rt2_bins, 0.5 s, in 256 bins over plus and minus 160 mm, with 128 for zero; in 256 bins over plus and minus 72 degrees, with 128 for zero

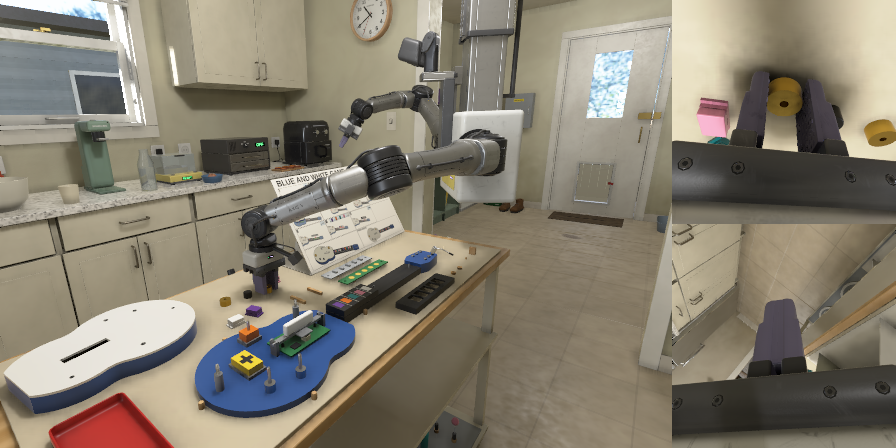R 481 -366 332, 52 0 -85, -85 0 -52, 0. L 623 437 28, 0 0 -100, 57 82 0, 26. Base. Camera 351 1291 436, 10 -96 -27, -100 -9 -3

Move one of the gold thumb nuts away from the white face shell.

0 128 128 128 128 128 128 255 128 128 125 128 128 128 136 128 128 128
